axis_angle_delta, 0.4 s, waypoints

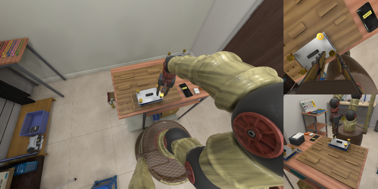R 352 -39 124, 0 1 -100, -48 -88 -1, 37. Camera 36 177 760, 46 -10 -88, -21 -98 0

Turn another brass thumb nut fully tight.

position: 0.0 -0.8 -2.2; rotation: -0.31 0.04 0.95 1.5
